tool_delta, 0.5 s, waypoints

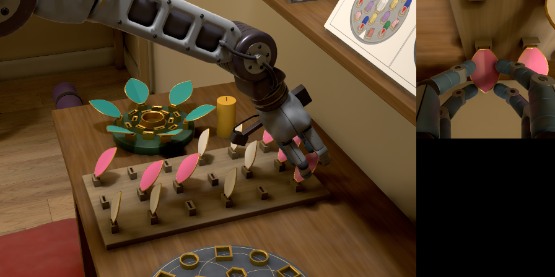R 169 610 928, 47 87 17, -34 0 94, 25, tips 19 -20 147, 18 21 147, -18 19 146, -18 -19 146. Base. Camera 678, 0 52 85, 100 0 0

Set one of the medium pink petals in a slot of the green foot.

R496502482500489499485t500504498i500493497m500495498r500505498 B500500500
